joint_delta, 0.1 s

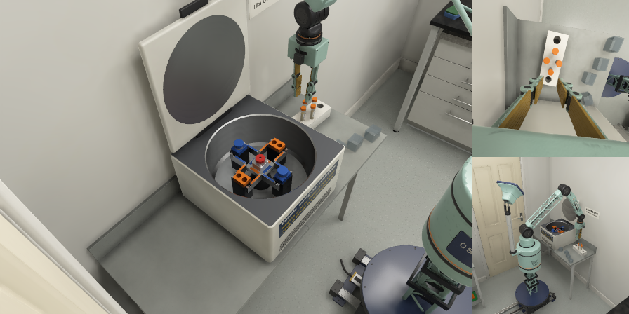R joints 100 45 106 2 30 -101, -93 -748 212, 1 1 -100, 1 100 1, 40. Torso joints 237. Base. Camera 875 -159 1167, -45 -46 -77, -66 74 -6

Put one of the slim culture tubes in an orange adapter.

R506515503482475509500
